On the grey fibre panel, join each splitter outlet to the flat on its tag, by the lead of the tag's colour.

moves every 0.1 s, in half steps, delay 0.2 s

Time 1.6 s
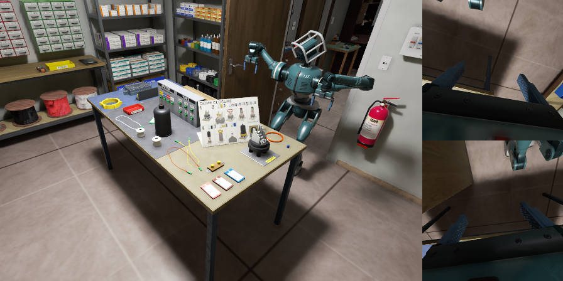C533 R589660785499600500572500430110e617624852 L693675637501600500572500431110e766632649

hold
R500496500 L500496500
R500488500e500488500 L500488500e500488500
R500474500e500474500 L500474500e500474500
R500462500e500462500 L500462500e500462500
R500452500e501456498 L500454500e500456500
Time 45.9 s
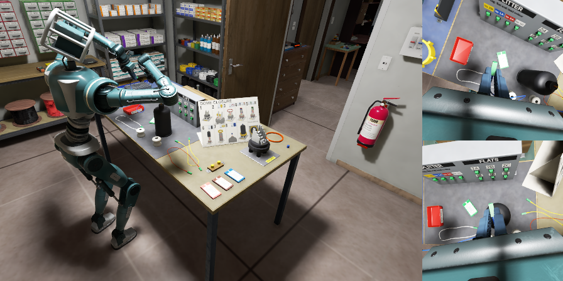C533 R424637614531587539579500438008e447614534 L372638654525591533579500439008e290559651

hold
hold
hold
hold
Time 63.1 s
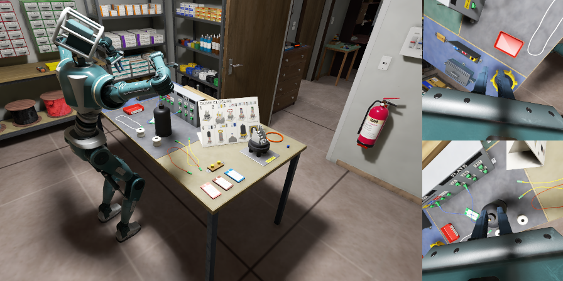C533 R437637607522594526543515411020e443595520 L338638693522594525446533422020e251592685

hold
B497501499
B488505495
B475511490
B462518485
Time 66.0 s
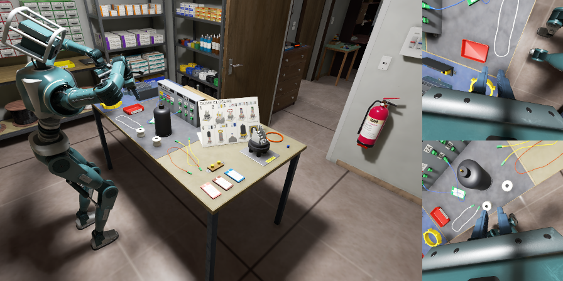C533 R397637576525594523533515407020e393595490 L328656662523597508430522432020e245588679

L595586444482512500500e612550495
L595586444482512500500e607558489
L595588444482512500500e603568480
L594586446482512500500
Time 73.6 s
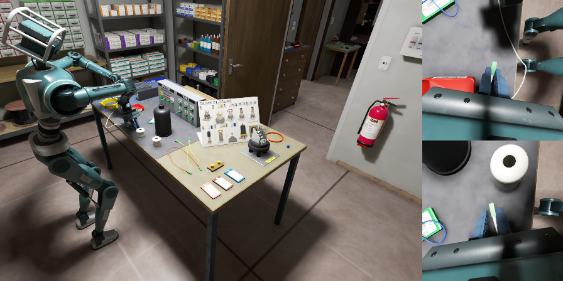C533 R378716617543587474448500414013e383623578 L341697659518594470415499447008e262616684

hold
hold
R500490500 L500490500502492501500
R500476500499496502500 L502478501503482503500
R504452498502488504500 L503458503505466507500
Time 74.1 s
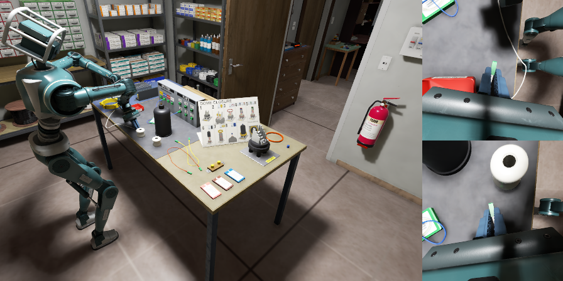C533 R378716617543587474448500414008e383623578 L341697659518594470415499447008e262616684

R508430497502476507500 L505442504506452508500e500448494
R514402499502462510500 L505422504508436509500
R517382496502450510500 L505410504509424508500
R520370496502440510500 L506404505509416505500
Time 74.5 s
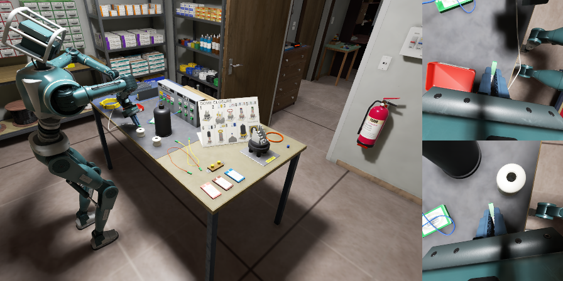C533 R379704617542588480459499409008e386616574 L341687660521596480433499426008e261609684

R522368495503434508500 L507402504507414501500
R525366495505430504500 L507402504507412495500e495426475
R524364494506430500500 L506402505505414491500e496426471
R522366495504430495500 L506404505503416487500e495432469
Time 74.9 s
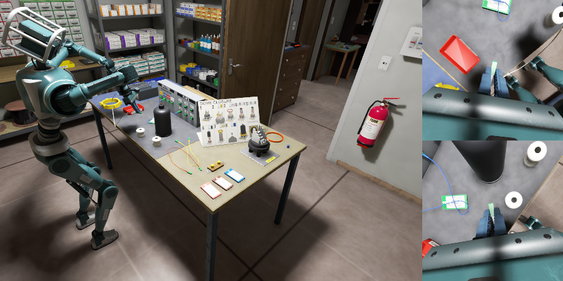C533 R383677616541591501502500400008e393598559 L343667661525597500486503401008e260594681

R522370495504432493500 L506406505503418484500e496438468
R520386496505440491500 L506418505501428483500e496448471
R517404496506450490500 L505430504501440483500e496458473
R511434499503466490500 L505452504500458487500e498470480
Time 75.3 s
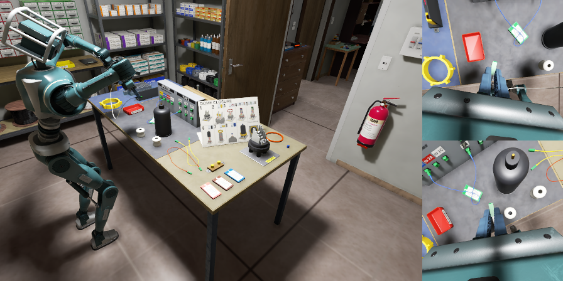C533 R388650615538589523549502413008e396585537 L344647662529594519544505410008e258580675

R508458499501478493500 L503470503501474490500
R504480501 L502486504501486496500
hold
R500500500500500500500 L500500500
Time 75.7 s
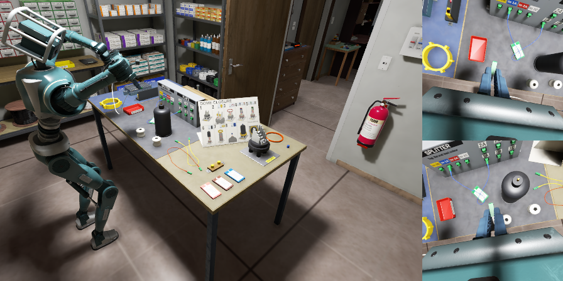C533 R390637614537587533567500426008e396582526 L345638662531591528567500426008e258573670

hold
hold
hold
B501499500
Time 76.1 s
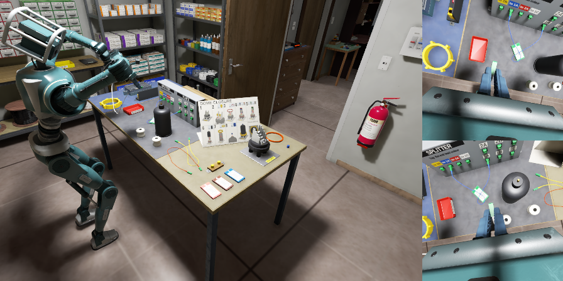C533 R390637614537587533567500426008e396582526 L345638662531591529568500426008e258573670

B508497500
B519492500
B533486500
B545480500
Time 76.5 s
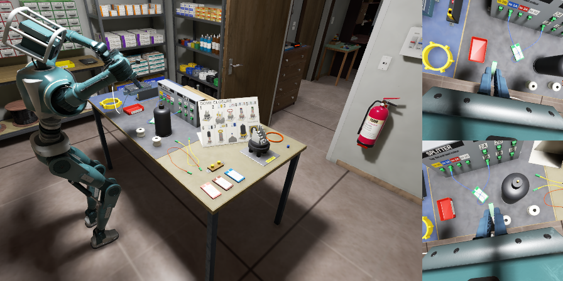C533 R391636615537587534567500426008e397582526 L346637663531591529568500426008e259573670

B553476501
B557474501
B556475500
B552477500
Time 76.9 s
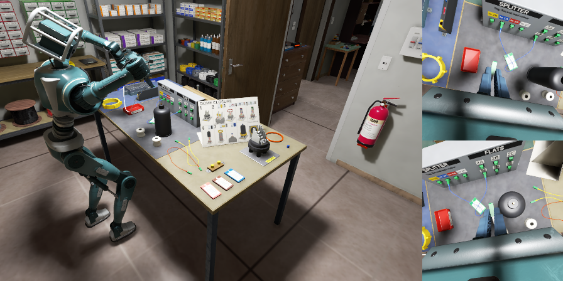C533 R411637622537587533567500426008e414582532 L366638670531591529568500426008e276573676

R500500500 B544481500
B533486500
B520491500
hold
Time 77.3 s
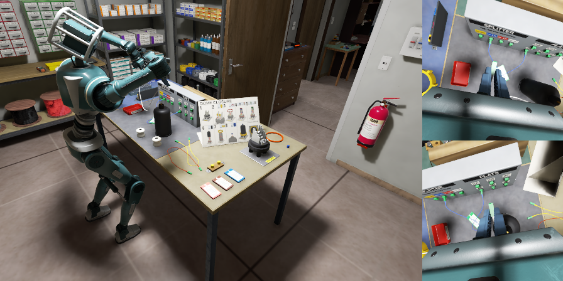C533 R433637629536587533567500426008e437582540 L388638677530591529568501426008e299573684

hold
hold
hold
hold
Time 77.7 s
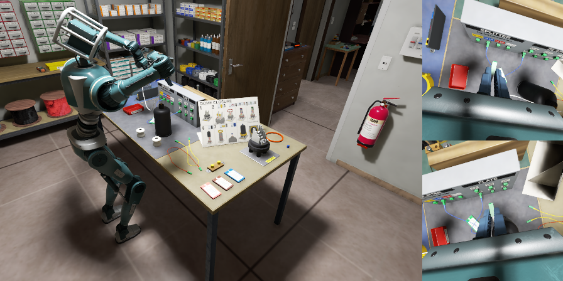C533 R436637630537587534567500426008e442583541 L391638678531591529568500426008e304573685

hold
hold
hold
hold
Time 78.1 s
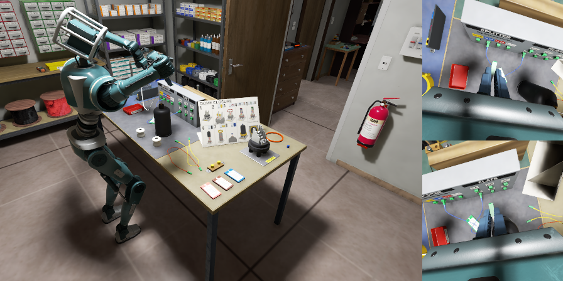C533 R436637630537587533567500426008e442582541 L391638678531591529568500426008e304573685

hold
R509508502 L507508501
R520518504 L519518503
R538536508 L535532506499500502500
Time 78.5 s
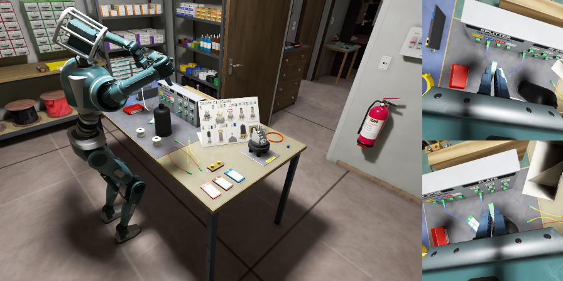C533 R436637630537587534567500426008e442582541 L391638678531591529568500426008e304573685

R552552513 L547546506497500503500
R561572515 L560564507497500503500
R566588515 L567576507497500503500
R559600511e516546509 L563588503496500502500
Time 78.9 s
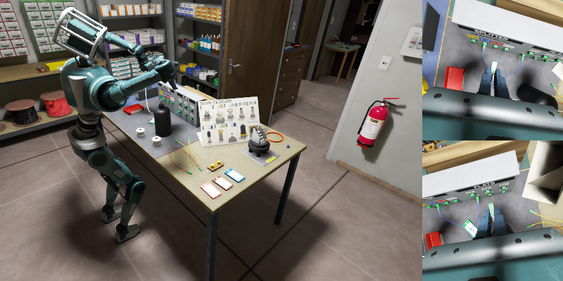C533 R445646632537587533567500426008e444587542 L399645679529592528568501426008e311575686

R549608505e515548510 L555594500
R536614501e514552514 L544600495497500500500
R528620498e514556512 L538604493497500503500
R522620495503500500500e510558516 L532604490497500503500
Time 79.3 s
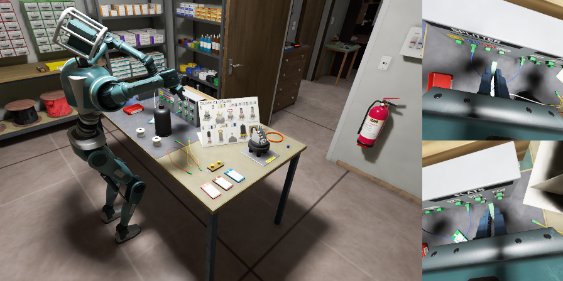C533 R456667634537587533568499426008e448597544 L411664680528593526568500426008e327584685

R518612497e507556519 L528598492
R513594498 L519582493497500500500
R510574498 L514566496
R507550498 L508544497
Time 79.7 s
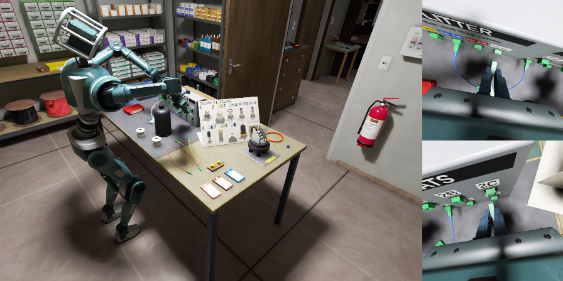C533 R461691633537587534568500427008e450608547 L417685678526594524568501426008e339596684

R504528498 L504524498500500500500
R500512500 L501510498
hold
hold
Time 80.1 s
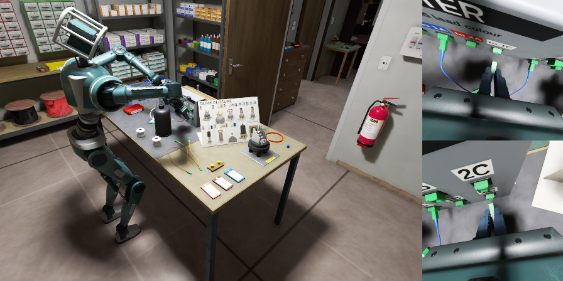C533 R462700633537586534568500427008e450615549 L419693677525594523568500426008e343602683

hold
hold
hold
L497498500
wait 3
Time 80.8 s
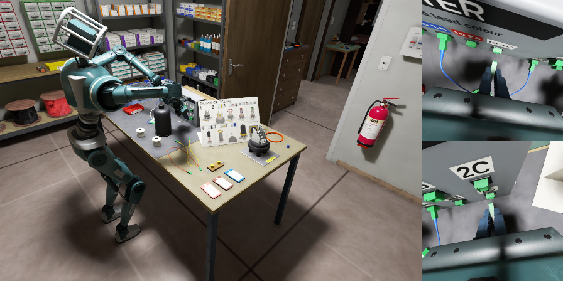C533 R462701633537587534568500427008e450616549 L419693677525594523568500426008e343603683

L503502503
L506504505500502500500
L509506508
L512506510499502502500
L514506512
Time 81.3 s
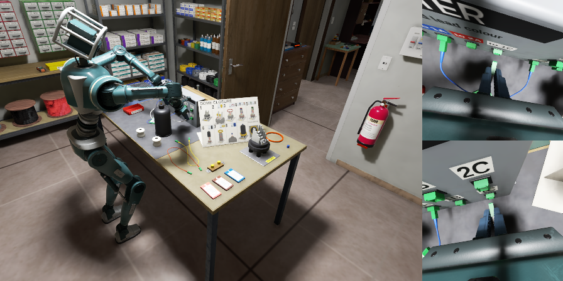C533 R462701633537587534568500427008e450616549 L419694678526594523567500426008e343603683

L514504512500502500500
L514502512
L514500512
L517500514
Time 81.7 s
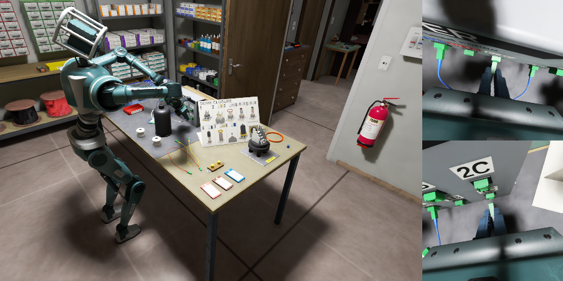C533 R462701633537587534568500427008e450616549 L422695680525594522566500425008e344605683

L520500517
L523500519
L525502524
L526502525
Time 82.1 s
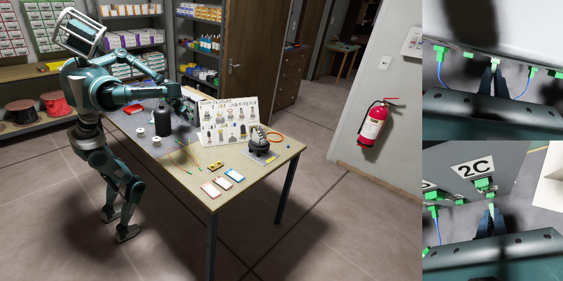C533 R461700632537586534568500427008e450616549 L423695681523595521566501425008e345607682

L526502525
hold
hold
hold
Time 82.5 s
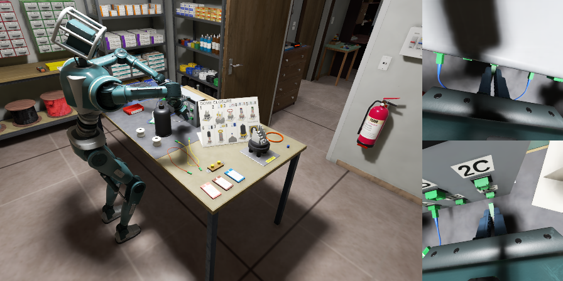C533 R461700632537586534568500427008e450616549 L424695682522595521566501425008e346608682

L515502513
L509502508
R504502501 L503502503
L497502497
hold
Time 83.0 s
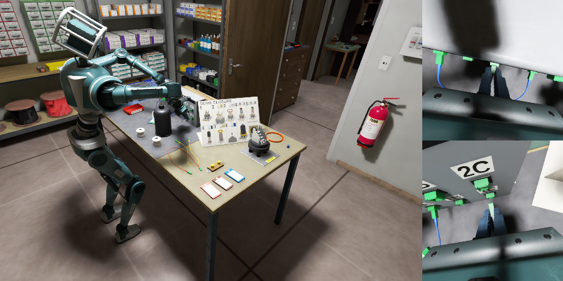C533 R462701633537586534568500427008e450616549 L424695682524595522566501425008e346607682

L498500496
hold
hold
L500500500500500500500
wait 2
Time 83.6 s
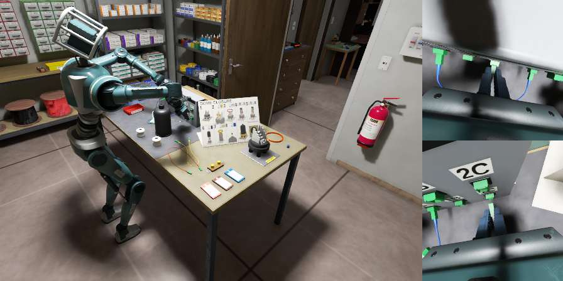C533 R462701633537587534568500427008e450616549 L424695682526594523566500425008e345606683

hold
R502504501500502500500 L498500499500500500512
R502508504
R506508508
R511504509
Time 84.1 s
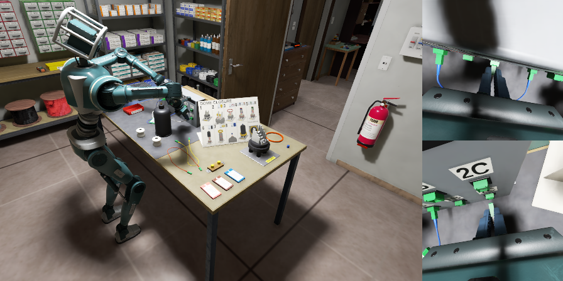C533 R462701633537587534568500426008e450616549 L423695682526594523566500425010e345607683

R512502510
R512502510
R511500515500500500500
R515502516
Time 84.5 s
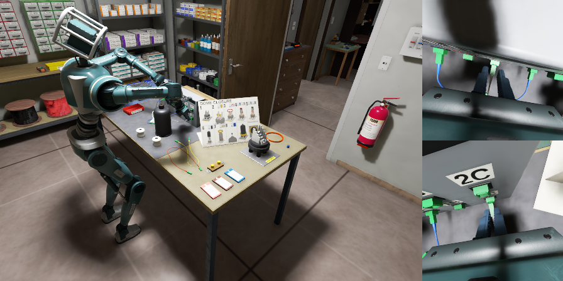C533 R464702634537587534567500426008e450617551 L423695681526594523566500425020e345606683

R520502520
R523502522
R525502524
R525502524
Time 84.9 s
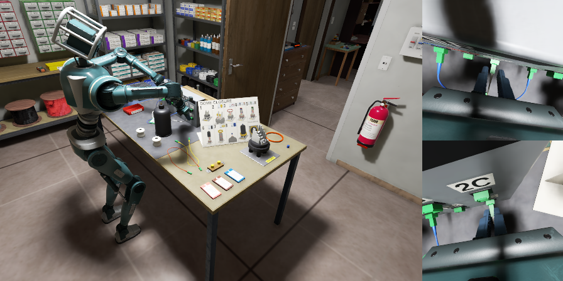C533 R465702635536588532567500426008e450617552 L423694681526594523566500425020e345606682

R525502524
hold
hold
hold
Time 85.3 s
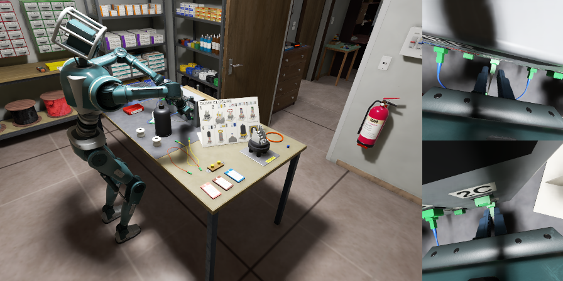C533 R466702636536588531567499425008e450617553 L423694681526594523566500425020e345607682

hold
L506506505
L508508506499500502500
hold
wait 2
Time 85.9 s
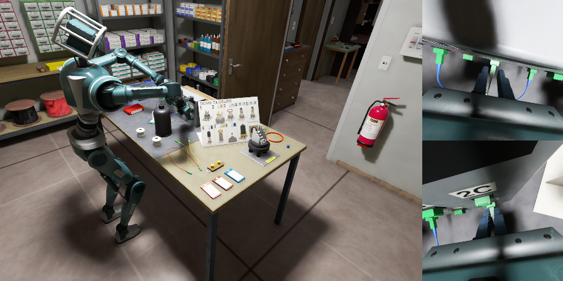C533 R466702636536588531567499426008e450617553 L423695681526594523566500425020e345607682

R512502513
R506502508
R500500503
R494500498
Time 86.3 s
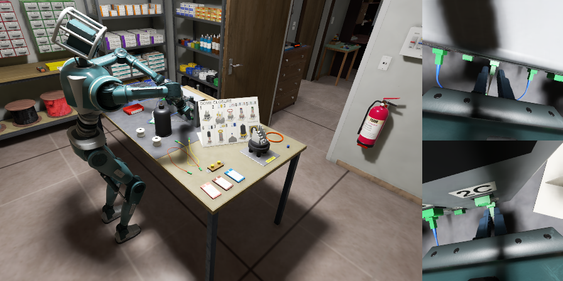C533 R466702636536588532567499426008e450617553 L424695682525594523566500425020e345607682

R494500498
R494500498
hold
hold
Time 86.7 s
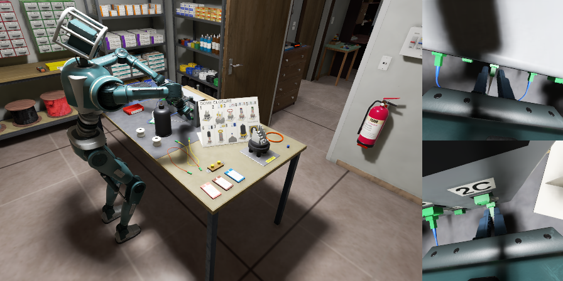C533 R466702636538586534567500426008e450617552 L424695682525594523566500425020e345607682

R500500500500500500500
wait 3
R498500499500500500512
hold
hold
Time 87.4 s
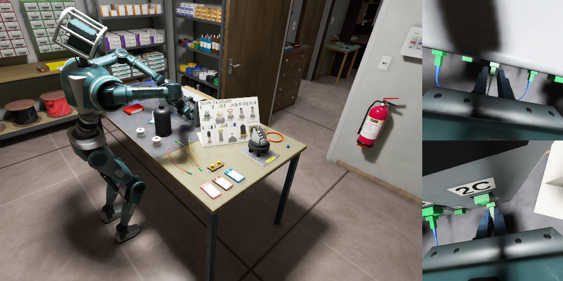C533 R466702636538586534567500426008e450617552 L424695682525594523566500425020e345607682

hold
hold
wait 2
R494490495 L495492496
R488480487499500502500 L489484491
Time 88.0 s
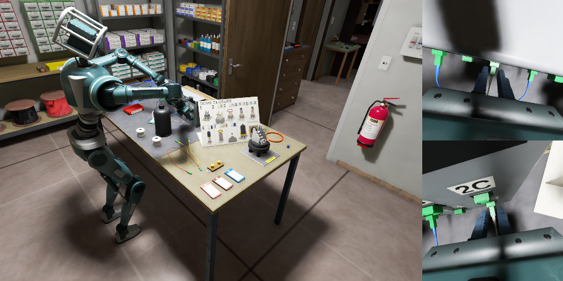C533 R466702635538586534567500426020e450617552 L424695682525594523566500425020e345607682

R483460477500502503500 L478466489500504500500
R478442468500506506500 L462454492502508501500
R471420454501512508500 L442436498505516504500
R466404442501518511500e497450432 L423426500508522506500
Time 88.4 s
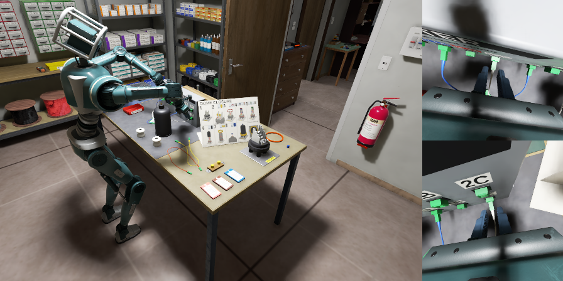C533 R463696632537587533566501425020e450615548 L421691680526594522565500424020e343604683

R465394430501522514500e492448420 L408418509509530508500
R464392425503526515500e486454417 L396418514509534511500
R464392422503528518500e480460415 L391418517509538511500
R462390421501530517500e478470418 L388418517509538511500
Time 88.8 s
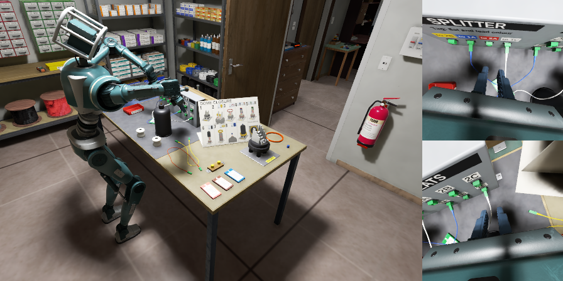C533 R456676620534589530555507417020e450606535 L404675681526594523550507414020e329592688

R462390421501530517500e474476423 L387418519509540511500
R464394422501528517500 L387418519511540512500e362504511
R469404432500526516500 L389418519511538512500
R473420443498522512500 L394422520509536511500
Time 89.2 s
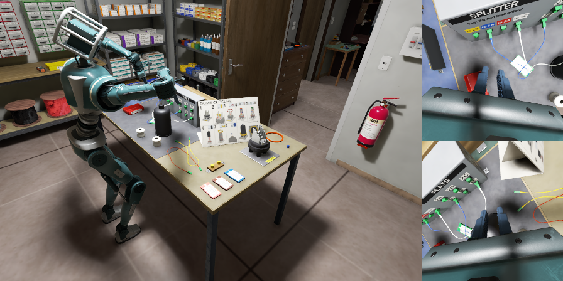C533 R448654603529592526535515408020e445599517 L382658685526594522524516404020e302583692

R481442460498516509500 L408432516508532509500
R488462474499510507500 L423444513508526509500
R495482488 L447462510505518507500
L467476508503512505500
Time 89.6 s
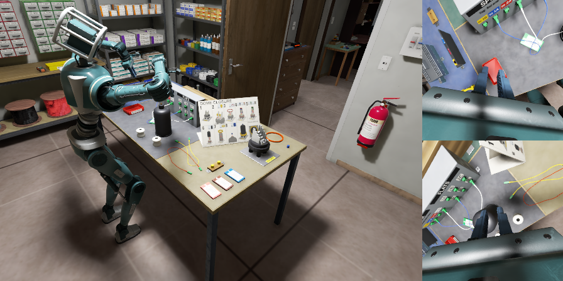C533 R443638593525594523521517404020e441597507 L361643688526594522500523403020e276588692

L483488504
hold
hold
hold
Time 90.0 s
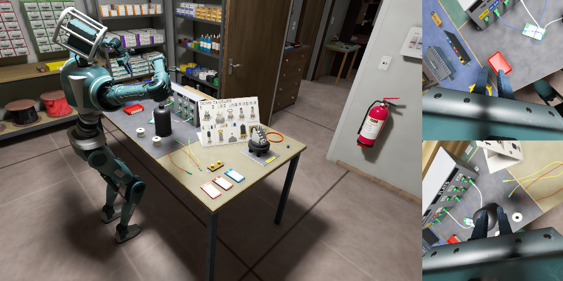C533 R443637592524595522520518404020e441597506 L355638689525594522492525404020e268591690

hold
hold
R502500501 L497498500
L496498499
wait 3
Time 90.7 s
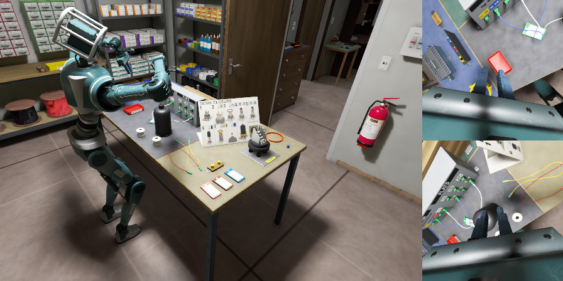C533 R443637592524595522520518404020e441597506 L354638689524594522492525403020e267591690

B500500499
B501497492
B501493480
B500488467
L503498497 B500484455
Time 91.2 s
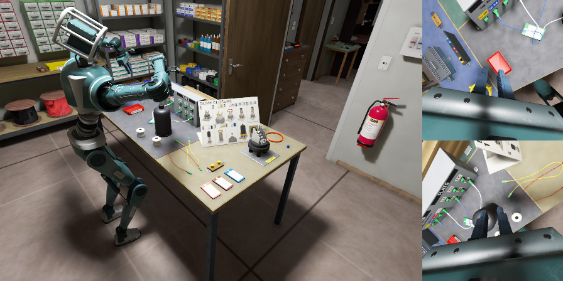C533 R443637590525595522518517403020e440597506 L356638688525594522491525404020e268591690

B500481444
B499478435
B499475428
B499473423
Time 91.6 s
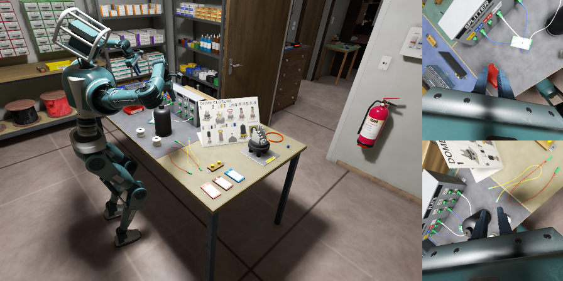C533 R449637569527595518505517402020e436597488 L377638678527594518477525406020e287591692

B499473420
B499473419
B499473421
B499474424
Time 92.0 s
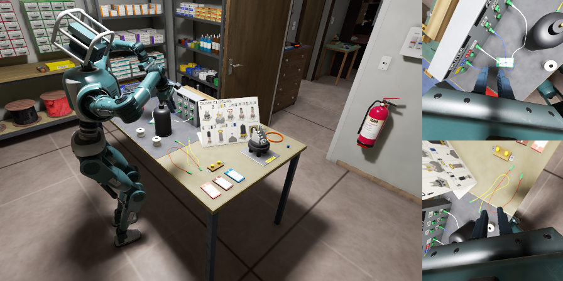C533 R452637532530595512483518403020e421597457 L406638655531594512457525413020e321591689

B499476430
B500479438
B500483449
B500487460
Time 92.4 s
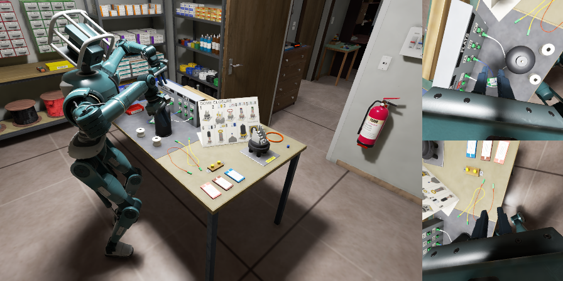C533 R447637498532595505463518409020e400597431 L428638627532594505440525424020e353591679

B500491472
B500495484
hold
hold
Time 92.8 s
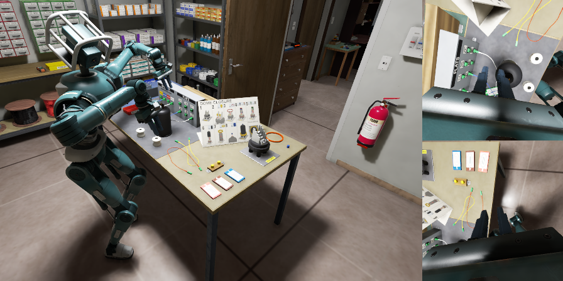C533 R442637482533594502453518413020e386597418 L436638613533594502432525431020e370591670

hold
hold
hold
hold
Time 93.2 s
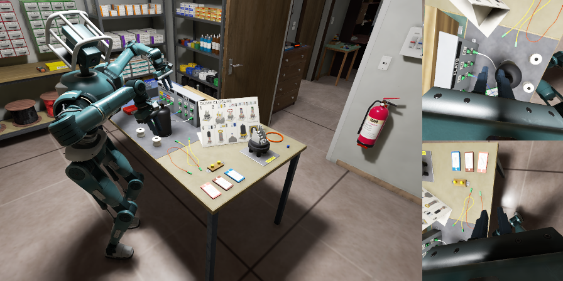C533 R442637482533595501453518414020e385597417 L436638612533594501432525431020e371591670

hold
R503512505
R511526512497500500500
R520548522496502502500
R529566530494502500500
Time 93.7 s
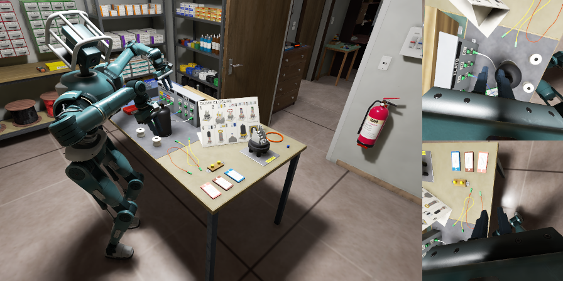C533 R442639482533595501453517414020e385597418 L436638612533594501432525431020e371591670

R539588541493502502500
R545604549492502501500e581500556
R548614554492504501500
R550618556492504501500
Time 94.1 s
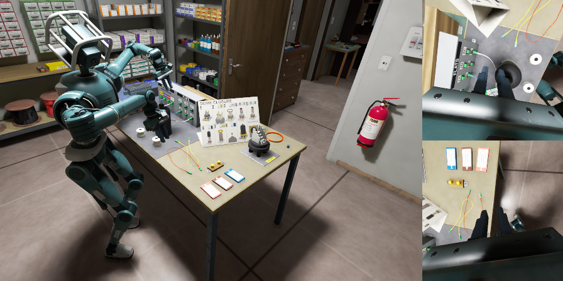C533 R449654489531595496451512414020e395597423 L436638612533594501432525431020e371591670

R550620556490504502500
R550618556490504502500e581542590
R547614553492502501500e568550587
R546606547493502499500e555554581
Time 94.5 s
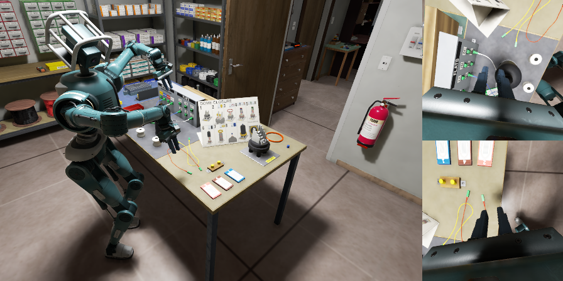C533 R459678500530595488449505414020e414601438 L437638612533594502432525431020e371591670

R537592537494502500500e539550568
R530572526496502499500
R520548514
R513526506
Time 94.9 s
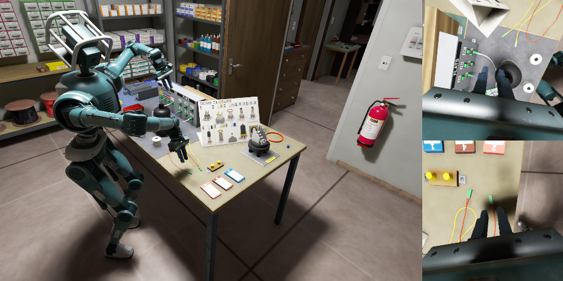C533 R468699509529594483448500415020e426612455 L437638612533594501432525431020e371591670

R506512500500500500500
hold
R500500500
hold
